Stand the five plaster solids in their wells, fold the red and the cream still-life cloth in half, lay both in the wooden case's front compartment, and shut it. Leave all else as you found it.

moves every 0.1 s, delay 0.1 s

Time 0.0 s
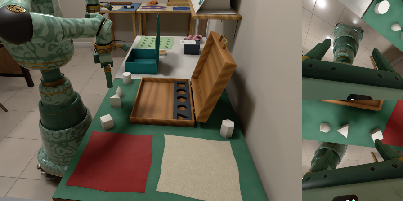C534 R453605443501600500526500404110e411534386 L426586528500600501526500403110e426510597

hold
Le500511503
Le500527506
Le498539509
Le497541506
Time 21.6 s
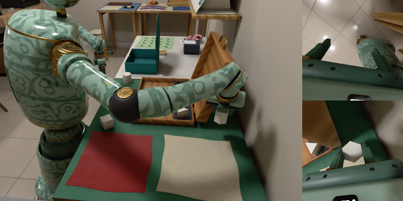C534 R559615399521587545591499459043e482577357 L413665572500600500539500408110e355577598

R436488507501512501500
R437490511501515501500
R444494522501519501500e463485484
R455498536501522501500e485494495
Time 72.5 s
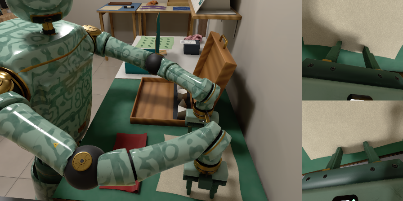C534 R532644336500600500598500481055e462592322 L542645392500600500402500519056e503592453

L500504500
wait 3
R500503501500499501493 L500504500500499500490
L500504500500499500490
R499503500500499501490 L500504501500499500492
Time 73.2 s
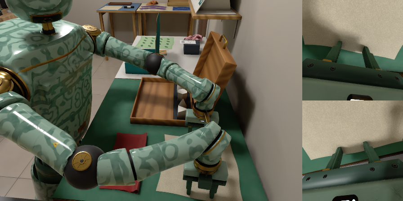C534 R532644336500600500598500481049e462592322 L542645392500600500402500519047e502592453

R499503500500499501490
R499503500500499500492 L500504500500499500490
L500504500500499500490
R499503500500499501490 L500504500500499500490
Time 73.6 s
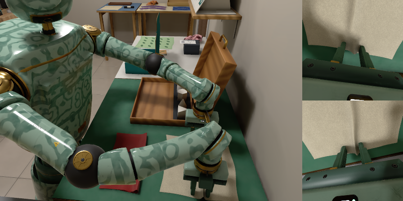C534 R532644336500600500598500483032e462592322 L542645392500600500402500518036e503592453

R499503500500499501490
R500503500500499501492 L500504501500499500490
hold
R499503500500499500493 L500504501500499500491
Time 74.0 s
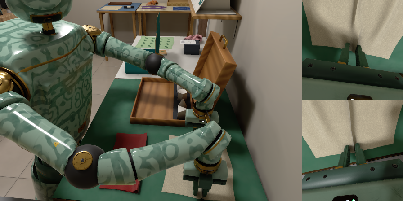C534 R532644336500600500599500484015e462592322 L542645392501600500401501517017e503592453

hold
hold
R499503499500499501495 L501504501500499500500
hold
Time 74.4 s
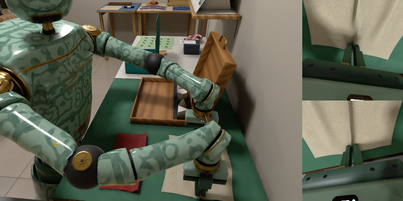C534 R532644337500600500599500485007e462593322 L542645392501600500401501516007e503592454

hold
R501492499 L501492501501499500500
R503480499500499500500 L502480501
R505467499500498500500 L502467500500498500495
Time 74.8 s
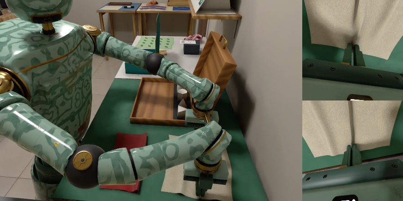C534 R532644336500600500599500485002e462592322 L542644393500600500401500515006e503592454

R505461499500498500500 L501460500
R506458500500498500500 L501458500500498500500
R507459500500497500500 L502459500500497500500
R507459499500497500500 L502460500500497501500
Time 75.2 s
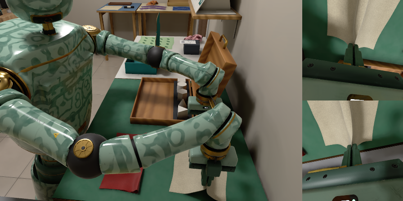C534 R535628336500600500599500488002e465584323 L543629392500600500401501512002e505583453

R506461499 L501461500500498501500
R505467500499499499500 L501468500
R503476500499499500500 L501476500500499500500
R501487500500499500500 L501487500
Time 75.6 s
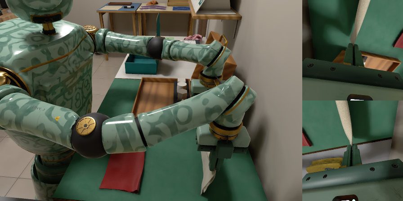C534 R538612336500600500600500491002e468573327 L544613392500600500400500509002e505573452

hold
hold
R500500500
hold
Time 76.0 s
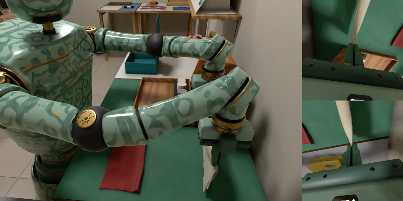C534 R538609336500600500600500492002e468571329 L544610392500600500400500508002e505571451

hold
hold
R490509501 L490509501
R481519502 L480519503
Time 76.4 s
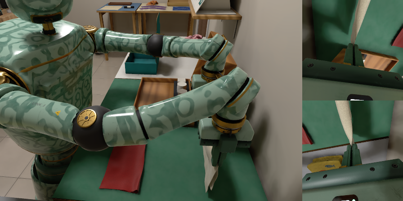C534 R538609336500600500600500492002e469571329 L544610392500600500400500508002e505571451

R474527502 L474526504
R472528504 L472528504
R471530504 L472529504
R472530503 L473530503
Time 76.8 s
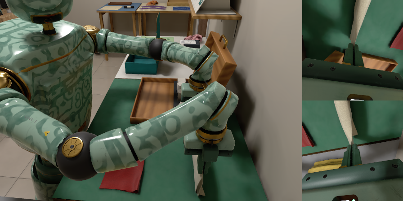C534 R529619337501600500600499492002e462580317 L535620393500600500400500508002e506579459

R473531503 L473530503
R473531503 L473531504
R472530503 L473530504
R472528503 L473528503
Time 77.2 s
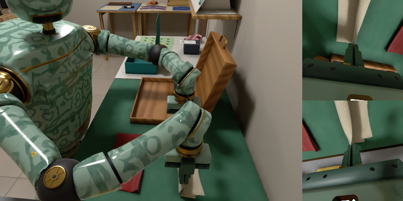C534 R518632338500600500600500492002e454590308 L523633394500600500400500508002e506588464

R473520503 L473520503
R475512503 L475511503
R484505502 L484504503
L494501501
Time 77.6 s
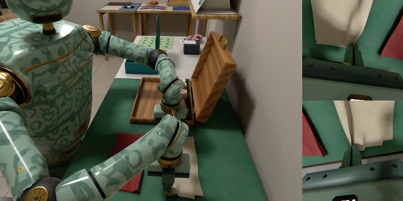C534 R507641339500600500600500492002e446595303 L512642396500600499400500508002e505593467

hold
hold
hold
R499500500500500499528 L499500500500500500528
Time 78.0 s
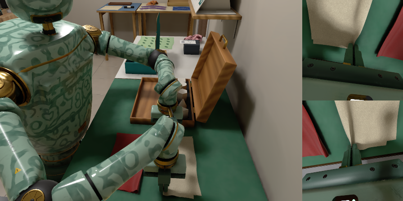C534 R505642339500600500600500492002e445595302 L511642396500600500400500508002e505594468

hold
hold
hold
R500492500 L500493500
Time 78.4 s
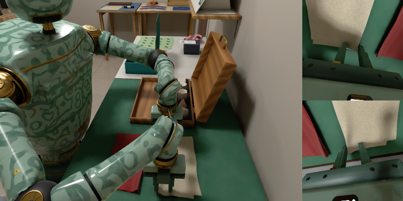C534 R505642339500600500600499492030e444596302 L511642396500600500400500508030e505594468

R500481500 L500483500
R500469501 L499473499
R500463502 L497468496e504480494
R491463496500505501507 L492468485501503500506
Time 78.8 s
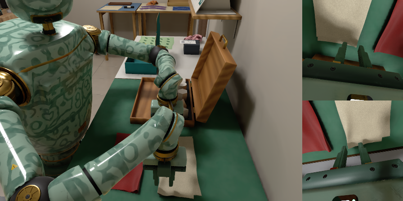C534 R505633339501600500600499492030e446591301 L511634395500600500400500508030e506589467

R473468483501511503500 L484471471501508501500
R459476472501513503504 L479474462500511502505
R454483468501511502500 L478477461500512502500
R460488472500507502500 L482482468500510502500
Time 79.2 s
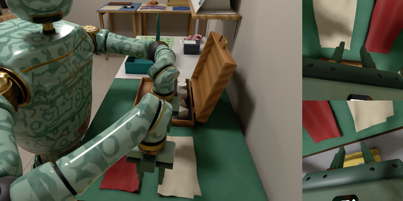C534 R493621331498600501598502478041e439580293 L504623383498600500402498520041e506580456

R471492479500504502500 L487486477500506501500
R482496488500503502500 L493492487500503501500
R492498495 L497496494
R498499499500500501503 L499499499499500500503
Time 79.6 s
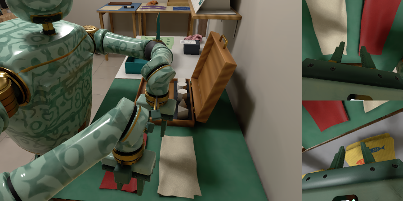C534 R483618324497600501596503472041e426577286 L500618374496600502404496528041e502575445

hold
R499500500500500500500
R499500500
hold
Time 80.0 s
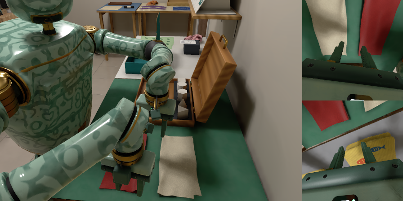C534 R483618324496600501596504472044e425576286 L500618374496600501404496528044e502575445

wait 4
L500500501
hold
hold
hold
B497500505
B490498519
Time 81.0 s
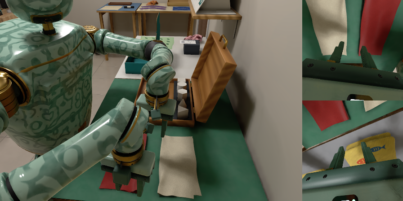C534 R483618324496600501596504472044e425577286 L500618374496600501404496528044e502576445

B480496536
B474495549
L498498501 B472494552
B476495544
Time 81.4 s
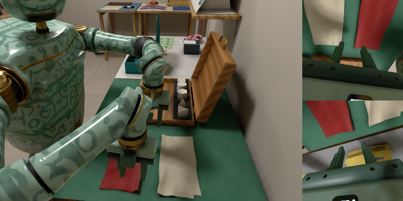C534 R484618336496600501598504483044e430577291 L496618388496600500401496517044e493576456

B485497528
hold
hold
hold
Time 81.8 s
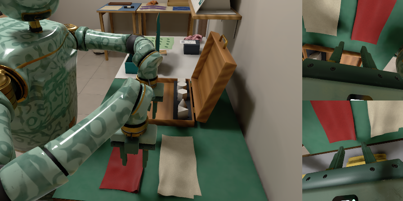C534 R485618343496600500599504490044e435577296 L493618396496600500401496510044e483576466

hold
R500511499 L498512500
R502526498500500501500 L498526500500500501500
R502537497500500502500 L498537500500500502500
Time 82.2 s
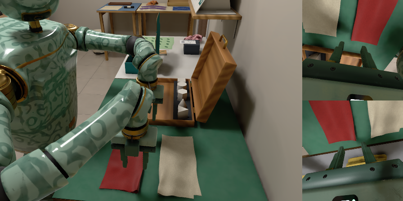C534 R485621343496600500599504490044e435577296 L493621396496600500401496510044e482577466

R502540497500500502500 L497540500500500502500
R501535498 L497535501
R500525499 L498525500
R499513500 L499513500
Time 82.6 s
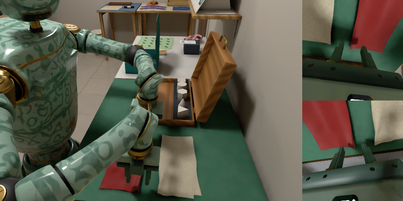C534 R486637342493600500599507490044e434586297 L492637396494600500401494510044e481588466

hold
hold
hold
R498505502 L499504504
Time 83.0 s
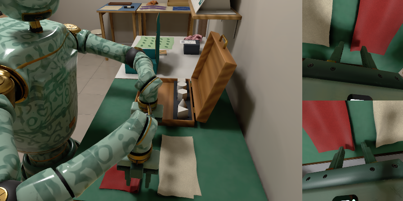C534 R486639342494600500599506490044e434588297 L492639396494600500401494510044e481590466

R497510505 L497509506
R497512504 L497512505
R499510502 L499511502
R499506500 L500507500
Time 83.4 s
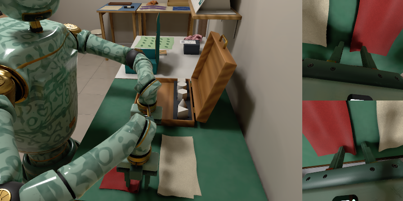C534 R485643343494600500599506490044e434590297 L491643397494600500401494510044e480593468

hold
hold
hold
R500500500
R500501500 L499501500
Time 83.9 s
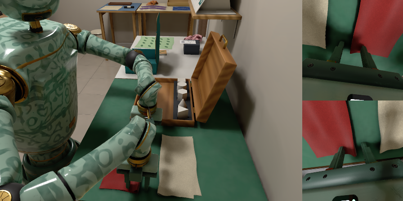C534 R485644343494600500599506490044e434591297 L491644397494600500401494510044e480594468

R499502501 L499502501
R499503500 L499502501
L500502500
hold
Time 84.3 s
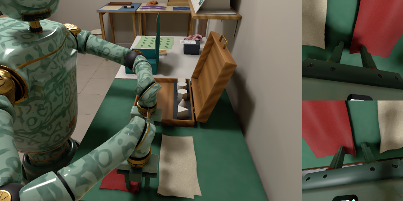C534 R485644343494600500599506490044e433591297 L491645397494600500401494510044e480594468

hold
L500501500
hold
L499502500
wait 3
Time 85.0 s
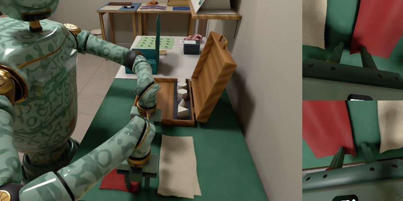C534 R485644343495600500599505490044e433591297 L491645397494600500401494510044e480594468

R498502501501500502491 L499502500500500501491
R497502501501500502482 L497502500501500502482
R495503501500500503500 L496502500
R494502500500500502490 L495502501500500502490
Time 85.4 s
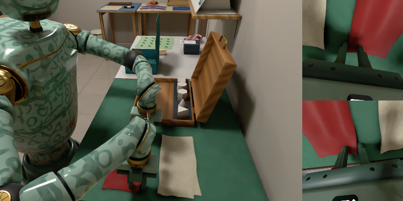C534 R485644343493600501599507490027e433591297 L491645397493600501401493510027e480594468

R493502501500500503500 L493502501500500503500
R494502500500500502492 L494502501500500503492
R494502501500500502500 L494501501
R492501501500500502495 L493501501500500501495
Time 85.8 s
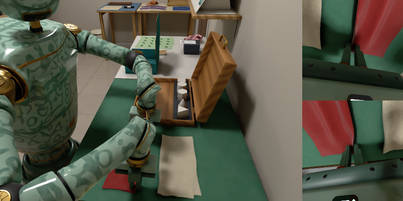C534 R483644343491600501599509489009e433590297 L489645398490600501401490510011e480594468

R491501501500500501495 L492501501500500501495
R491502501 L490503501
hold
R496502500
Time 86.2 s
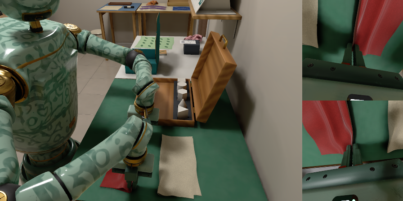C534 R481644343490600501599510489004e432590296 L487644398490600500401490510006e480594469

R497502500500500501490 L496504500501500501490
hold
hold
hold
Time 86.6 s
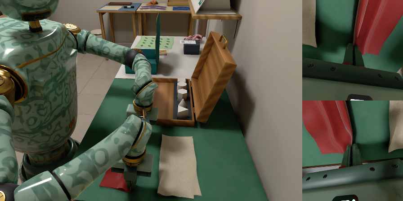C534 R481643343490600501599510489003e432590296 L486643398490599501401490510003e480593468

L500508501500500500500
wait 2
R497488500500500499500 L499496501500500498500
R496471500500500497500 L498483502500500496500
R496458499499500495500 L497466501499500495500
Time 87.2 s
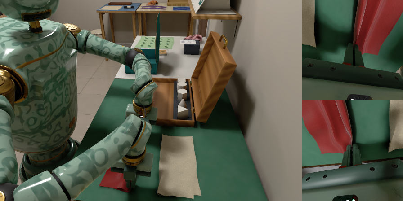C534 R480642344491600501599509489002e432589296 L486642398490600501401490510002e481592468

R495451500499500495500 L495453501499500495500
R495448501499500496500 L494449501500500495500
R495449502500500496500 L494450502500500496500e503462500
R495451507 L495451508e502464505
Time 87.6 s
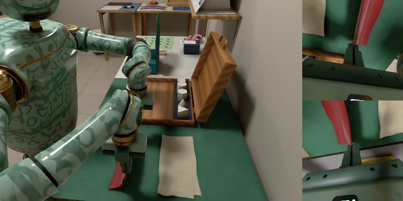C534 R478622344498600500599502489002e430579293 L484625398498600500401498510002e483579470

R495455517 L495455517e502466514
R498467535 L498468535e502474532
R500481551 L501482552e501486548
R502492561499500500500 L503493562e499497558
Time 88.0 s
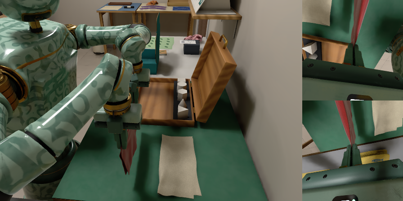C534 R477605351500600500599500490002e435568296 L482607405501600499401501510002e484565477

R502498563 L503499564501500500500e494501560
R502501563 L503501563e489503560
R501501563 L502500563e484505559
R502501564 L502502564
